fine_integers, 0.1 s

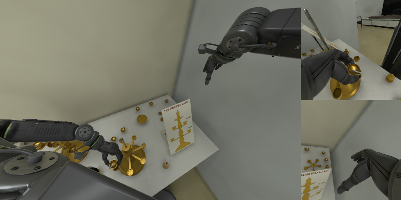R 556 -82 1206, 0 0 -100, 100 0 0, 81, tips 13 -10 103, 18 89 104, 3 90 105, -11 90 102, -24 88 86. L 185 227 891, -44 -23 -87, -47 88 0, 29, tips 12 -16 104, 20 -59 105, 5 -57 105, -8 -37 47, -18 -35 42. Base. Camera 129 27 1440, 66 22 -72, 32 -95 0
55611,-8178,120558,-22216,-22209,48,8060,1253,-1036,10329,1775,8899,10427,331,8962,10528,-1055,8990,10218,-2367,8784,8576,18464,22670,89098,6470,-25564,1635,2915,1187,-1617,10437,2045,-5864,10509,484,-5721,10527,-821,-3655,4675,-1832,-3476,4244,0,0,0

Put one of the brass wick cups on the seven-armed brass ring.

55618,-8167,120555,-22221,-22216,37,8060,1252,-1034,10329,1776,8898,10428,330,8961,10528,-1056,8989,10218,-2367,8783,8577,17857,22311,87546,6602,-25505,1577,1432,1341,-2906,10172,1921,-5167,10355,487,-5206,10335,-827,-3670,4650,-1805,-3478,4247,3,20,-5
